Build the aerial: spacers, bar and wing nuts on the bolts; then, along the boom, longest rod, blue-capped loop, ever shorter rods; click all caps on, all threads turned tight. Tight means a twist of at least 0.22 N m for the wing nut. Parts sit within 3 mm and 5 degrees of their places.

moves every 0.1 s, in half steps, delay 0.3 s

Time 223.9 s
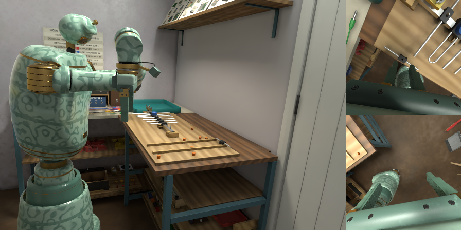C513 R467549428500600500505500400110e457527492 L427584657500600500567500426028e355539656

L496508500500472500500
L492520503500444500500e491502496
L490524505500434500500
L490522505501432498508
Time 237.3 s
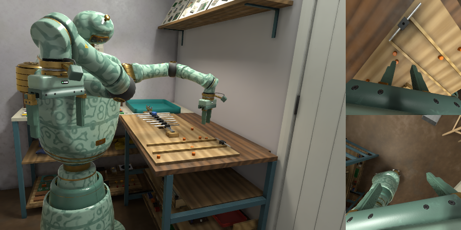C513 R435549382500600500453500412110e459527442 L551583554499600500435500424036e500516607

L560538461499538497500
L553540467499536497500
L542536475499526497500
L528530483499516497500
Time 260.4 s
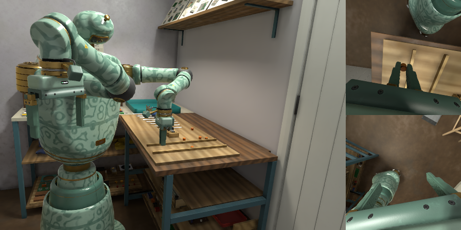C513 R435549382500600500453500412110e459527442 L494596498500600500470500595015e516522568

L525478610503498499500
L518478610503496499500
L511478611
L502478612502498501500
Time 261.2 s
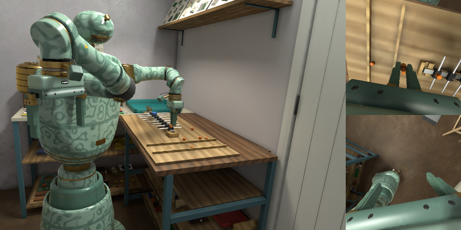C513 R435549382500600500453500412110e459527442 L505585544500600500466501594015e491523618

L470514606502498501500e374542538
L472522592503498499500e388534526
L476526574503498499500e409528515
L483522556504498501500e435522507
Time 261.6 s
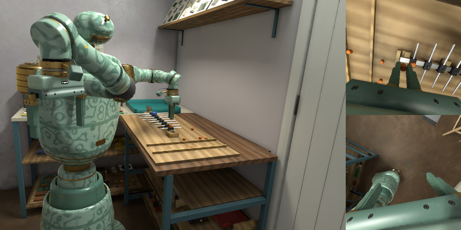C513 R435549382500600500453500412110e459527442 L501583571500600499464501593015e464531634

L487518540
L492510521
hold
hold
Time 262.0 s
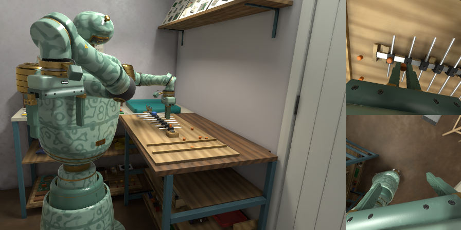C513 R435549382500600500453500412110e459527442 L496588587500600500463500593015e444538637

hold
L499502502
L501506503
L504508501
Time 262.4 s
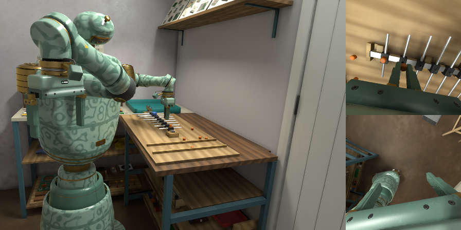C513 R435549382500600500453500412110e459527442 L495589590500600500463500593015e441538637

L504508501
L504508501
L502510501
L502510501
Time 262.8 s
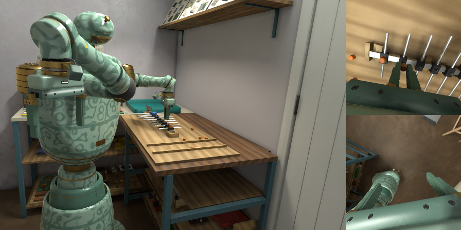C513 R435549382500600500453500412110e459527442 L495591590500600500463500593015e441539637

L502508501
L500510500
L500510500
L499510502
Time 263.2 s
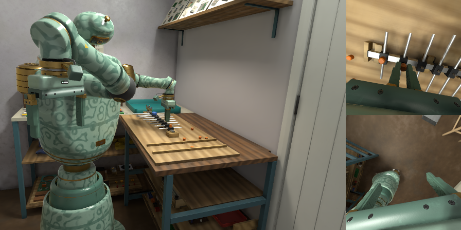C513 R435549382500600500453500412110e459527442 L496593590500600500463500593015e442539637

L499510502e496508499
L500510500e499512497
L498510499
L498510499
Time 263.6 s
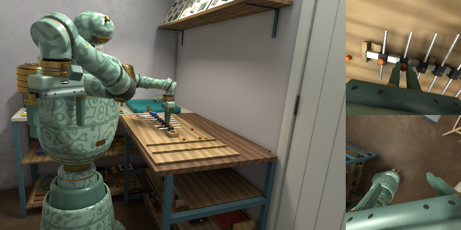C513 R435549382500600500453500412110e459527442 L496595590500600500463500593015e442540637

L500510500
L500514500
L500500500500500500500
hold
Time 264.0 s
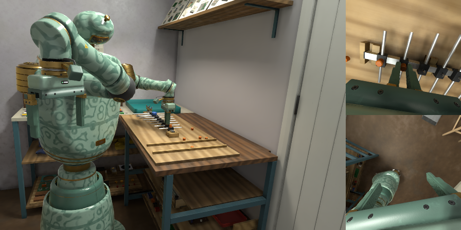C513 R435549382500600500453500412110e459527442 L496597590500600500463500593015e441541637

hold
L497500501500500500500
hold
hold
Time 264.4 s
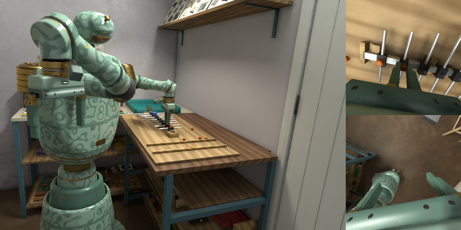C513 R435549382500600500453500412110e459528442 L497597590500600500463500593015e441541637

L500500500499500502510
L498500499
hold
hold
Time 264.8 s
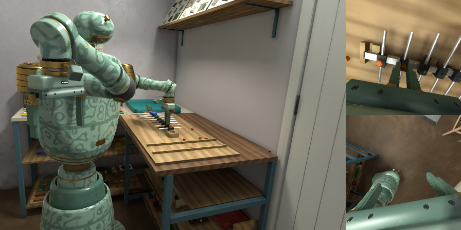C513 R435549382500600500453500412110e459527442 L497597590500600500463500593015e441541637

hold
L500486500500498500500
L501468496500494500505
L509460478500482500500
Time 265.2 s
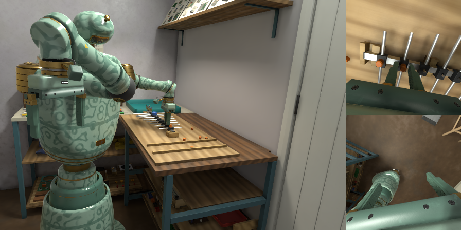C513 R435549382500600500453500412110e459527442 L496597590499600500463500593025e441541637

L520460454500468500500
L530470437500462500500e585472490
L535482425498458499500
L536486422498458499500
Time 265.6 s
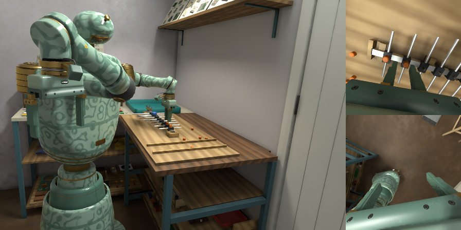C513 R435549382500600500453500412110e459527442 L498591587500600500454500589030e444537637

L535488424499458502500
L536488422497458501500
L536490422498456499500
L534488421498456499500
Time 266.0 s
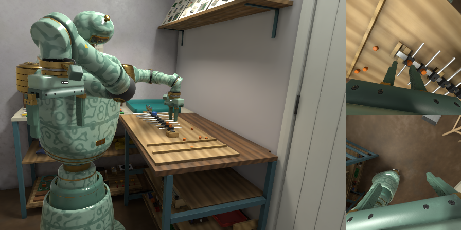C513 R435549382500600500453500412110e459528442 L505587573500600500432500573030e465531633

L534488423498458499500
L535492424498458499500
L536494422498458499500e567472431
L536502422498458499500e559472428
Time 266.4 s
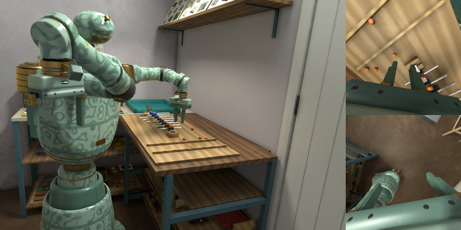C513 R435549382500600500453500412110e459528442 L513585556499600500412499547030e485525623

L537510424499456497493
L534522427498458499500
L531534430498458499500
L530538437498460499500
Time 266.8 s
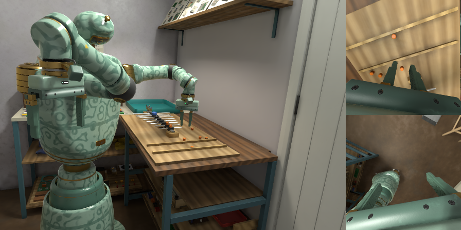C513 R435549382500600500453500412110e459528442 L522584537499600500401499513028e500520608

L526540448498464499500
L519536460498472499500
L513528473499482497500
L508516486499490497500
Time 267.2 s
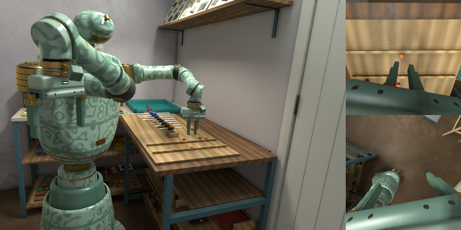C513 R435549382500600500453500412110e459528442 L528591524500600500401499486023e509519592

hold
L500498500500500500500
hold
hold
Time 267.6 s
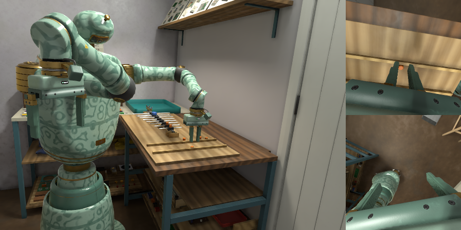C513 R435549382500600500453500412110e459527442 L531597517500600499405500470023e512522585

L498506510
L494512521
L492514527
L492514527
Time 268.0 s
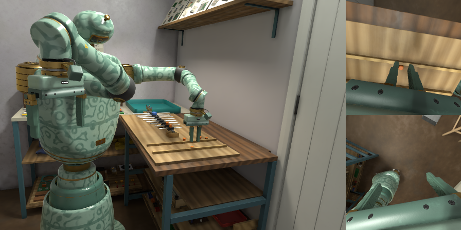C513 R435549382500600500453500412110e459527442 L531597517500600499404500470023e512522584

L494512521502500501500
L494510515
L496516509
L499522504
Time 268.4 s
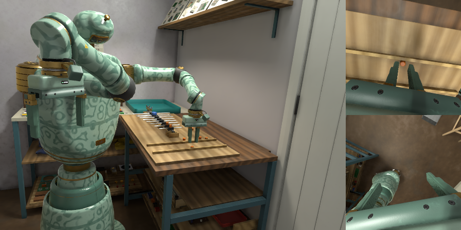C513 R435549382500600500453500412110e459527442 L530600523500600499404500471023e511523589

L500524500
L500522500
L498516499
L498510499
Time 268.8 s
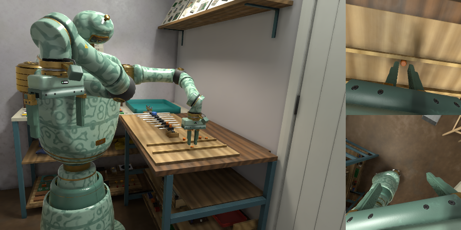C513 R435549382500600500453500412110e459527442 L530604524500600500404500471023e510525590

L500508500
hold
hold
L497500501500500500477
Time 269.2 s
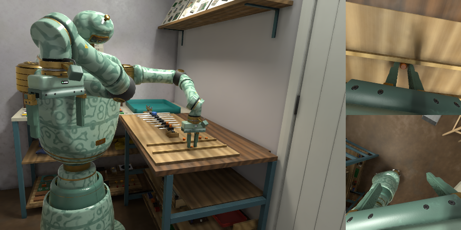C513 R435549382500600500453500412110e459527442 L529608524500600500404500471023e511527589

hold
hold
L500498500
hold
